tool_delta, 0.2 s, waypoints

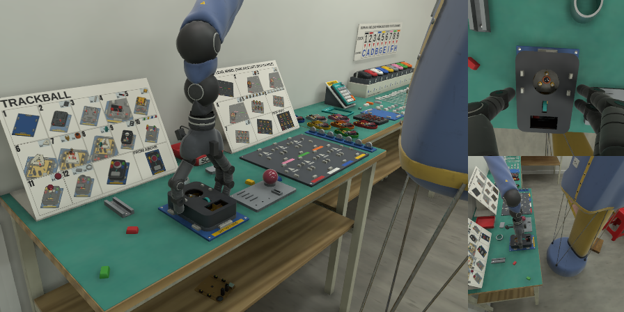R -67 442 813, -1 100 0, 70 1 71, 114, tips 0 -69 176, 15 67 178, -15 67 178. Camera 483, 1 38 92, 100 -3 0

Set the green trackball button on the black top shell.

R500500488499500500501t500499500i500500500m500501500
